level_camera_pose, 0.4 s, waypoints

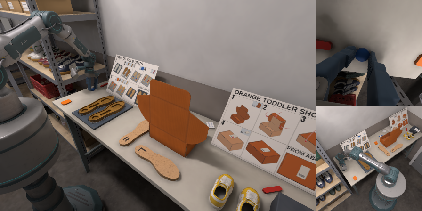R -540 596 1154, -12 98 -15, -59 -19 -79, 36. Base. Camera 613, 0 54 84, 100 -1 0
R365649538488598485441481421036 B500500500

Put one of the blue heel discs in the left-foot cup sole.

R365645538488598485441481421030
